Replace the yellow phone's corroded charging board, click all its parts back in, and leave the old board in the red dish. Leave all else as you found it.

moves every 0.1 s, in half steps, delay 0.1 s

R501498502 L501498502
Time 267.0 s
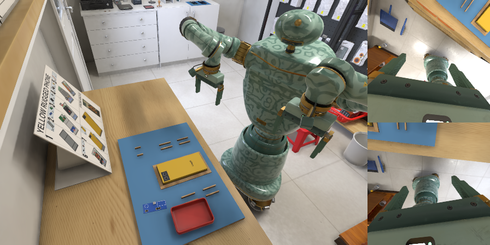C541 R530633440501600501434500575110e509580509 L585613356501600500434500575110e654579354

hold
B502500498
R500500500 B504501496
B507501494
B509501493
L500500500 B510502491
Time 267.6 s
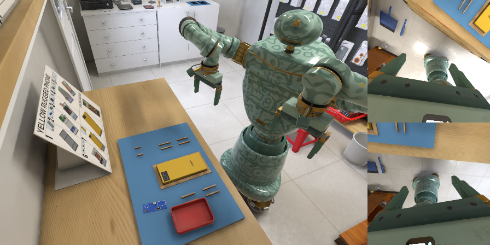C541 R528634440501600501436500577110e508580509 L581613354501600500435500576110e650579352

B512502489
B514502488
B515502486
B517503485
B518503484
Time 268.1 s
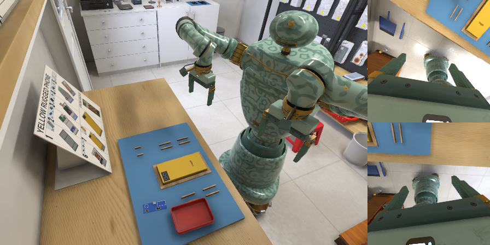C541 R520634439501600501439500579110e504580510 L570613352501600500439500579110e638579346

B520503482
B521503482
B522503481
B522503481
B523504480
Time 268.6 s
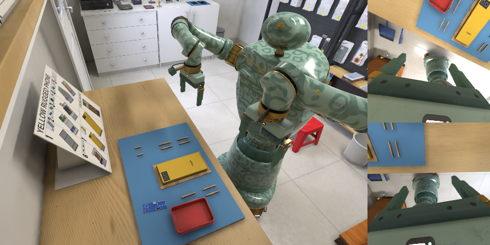C541 R510633439501600501445500584110e498580511 L553613348501600500445500583110e620579338

B522504480
B523503480
B523503480
B522503480
B522503481
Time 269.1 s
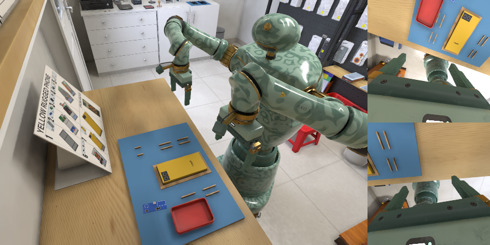C541 R498634440501600501452500587110e492580512 L534614346501600500451500587110e601579331

B521503482
B520503482
B519503483
B518503484
B516503486
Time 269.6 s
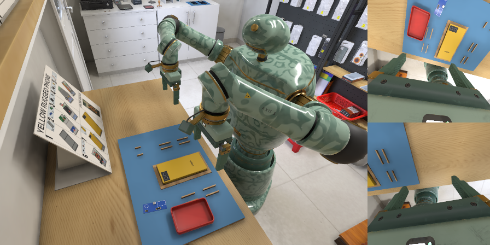C541 R488634442501600500457500590110e486580514 L518613345501600500457500590110e583579325

B514502487
B513502488
B511502490
B509502492
B507501494
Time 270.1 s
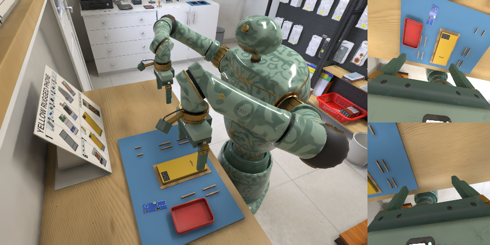C541 R482634443501600500461500592110e484580515 L508614346501600500460500592110e574579323

B505501496
B503500497
hold
hold
hold
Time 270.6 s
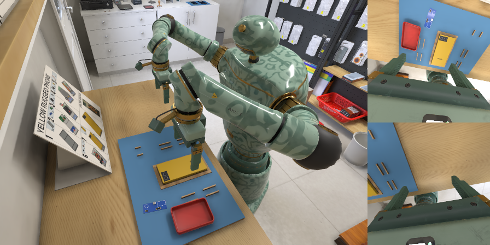C541 R481634443501600500462500592110e483580516 L506613346501600500461500592110e570579322

hold
hold
R496498514 L499514511
R490498528 L500532524
R481500546 L497556540
R476500561 L495576552500500500484
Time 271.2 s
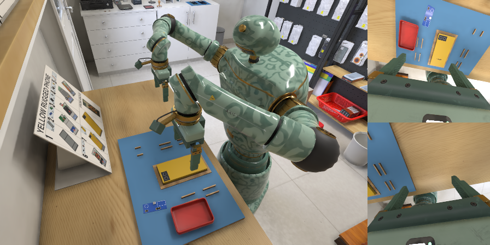C541 R479633447501600500462500592110e483581518 L505618349501600500461501592110e569580322

R475500565 L494584556
R476498561 L496588556
R483498544 L497588551
R490498528 L497586545
R496500514 L498572534
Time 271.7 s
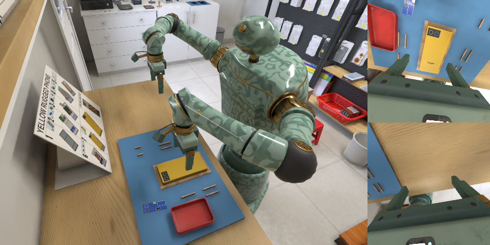C541 R473634462501600500462500592110e488583533 L504644365501600500461501592094e561592322

L500554521
L501534510
L501518502
L500506500
hold
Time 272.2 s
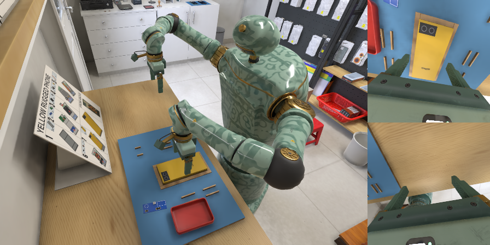C541 R473634463501600500462500592110e488583533 L504653367501600500461500592094e559597322

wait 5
L503498500
hold
hold
hold
L503510500498502501500e500512497
L504522502e500522494
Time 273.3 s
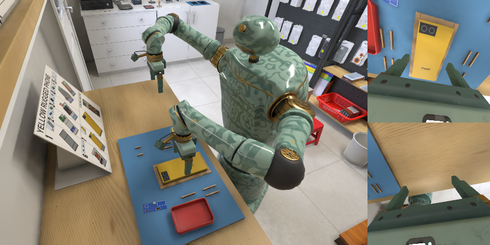C541 R473634463501600500462500592110e488583533 L504653367501600500462500592094e559597321

L504526502
L501526502
L500520500
L502516499
L502508499
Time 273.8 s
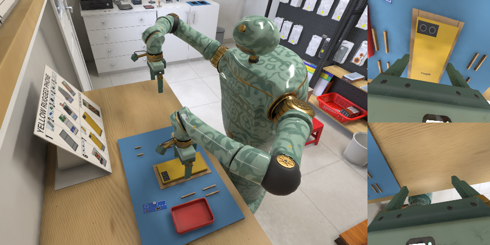C541 R473634463501600500462500592110e488583533 L504660367500600499462501593094e558602321

L501504502
hold
hold
L500500500500500500460
L500500500500500500460
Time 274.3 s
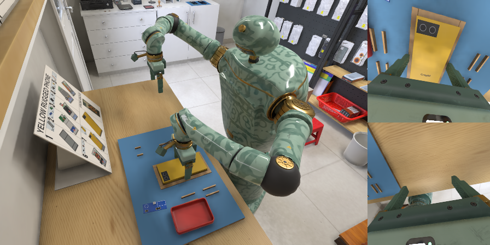C541 R473634463501600500462500592110e488583533 L504661367500600499462501593092e558602321

L502498499500500500460
L503498500500500500490
L501498502500498500490
L501498502500496500490
L500498500500494500500
hold
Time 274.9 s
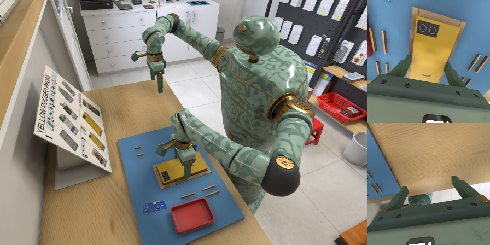C541 R473634463501600500462500592110e488583533 L504661367500600499461501592081e558602321

L501498502500496500500
hold
L503496500
L502496499501502502500
L502498499500506500500
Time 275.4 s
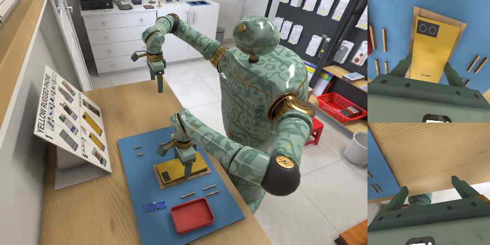C541 R473634463501600500462500592110e488583533 L504660367500600500459501591081e559602320

hold
L500496500498502501500
hold
hold
L501492502
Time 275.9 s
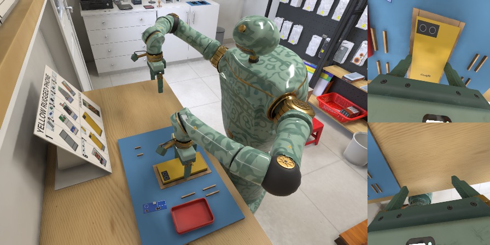C541 R473634463501600500462500592110e488583533 L504660367500600499461501592081e559602321

L501482502500502500500
L499472511
L494468524
L484472554
L475484583
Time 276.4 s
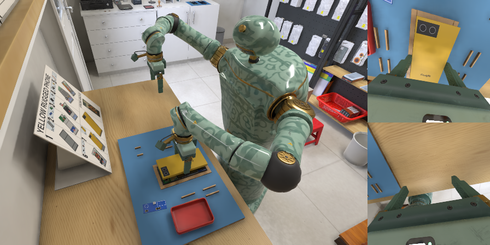C541 R473634463501600500462500592110e488583533 L503654371500600499462501592081e555597324

L470502599
L471520595
L480532571
L487538546
L494532524
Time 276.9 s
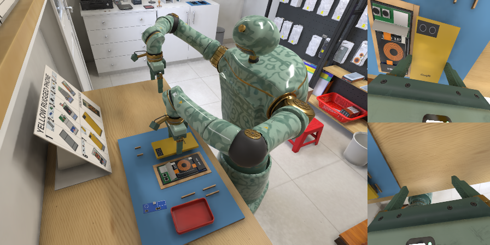C541 R473634463501600500462500592110e488583533 L496658393500600499462501593081e540597337

L499522508
L501512502
L502508499500500500513
hold
hold
